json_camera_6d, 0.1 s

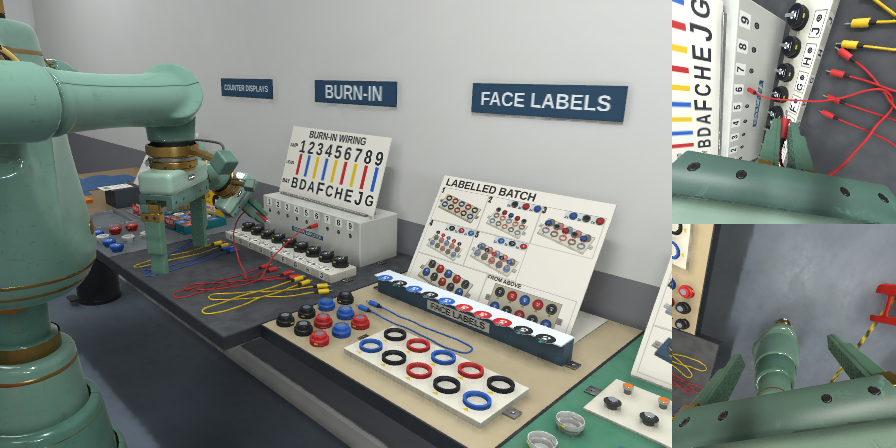R -219 38 772, 0 96 28, -20 27 -94, 110. L -200 -22 1445, 53 54 65, -52 81 -25, 11. Base. Camera 528, -1 -96 -28
{"right": {"position": [-0.219, 0.038, 0.772], "rotation": [0.980, 0.056, -0.189, -0.197, 0.271, -0.942], "gripper": 0.110}, "left": {"position": [-0.200, -0.022, 1.445], "rotation": [0.666, 0.207, -0.717, -0.524, 0.813, -0.253], "gripper": 0.011}, "base": [0.000, 0.000, 0.000]}

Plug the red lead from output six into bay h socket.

{"right": {"position": [-0.219, 0.038, 0.772], "rotation": [0.980, 0.056, -0.189, -0.197, 0.272, -0.942], "gripper": 0.110}, "left": {"position": [-0.152, -0.020, 1.433], "rotation": [0.346, 0.561, -0.752, -0.774, 0.624, 0.110], "gripper": 0.000}, "base": [0.000, 0.000, 0.000]}
